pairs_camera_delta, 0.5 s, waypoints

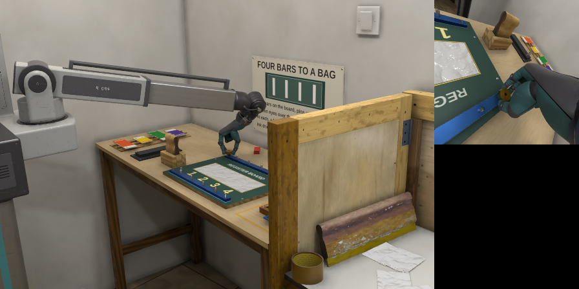R 47 27 1970, 4 96 29, -91 -9 41, 20, tips 14 29 122, 23 65 123, 5 63 122, -8 29 64, -17 31 56. Base. Camera 645, -4 -96 -29

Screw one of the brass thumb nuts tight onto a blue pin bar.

position x=-1 y=+1 z=+0 rotation rx=+2.0 ry=+44.1 rz=+13.1 grip=-15 thumb thumb_x=+3 thumb_y=+20 thumb_z=-7 index index_x=-1 index_y=-9 index_z=-3 middle middle_x=+0 middle_y=-11 middle_z=-5 ring ring_x=+0 ring_y=+0 ring_z=-1 little little_x=+1 little_y=+0 little_z=+1 | base forward=+0 left=+0 turn_left=+0.0
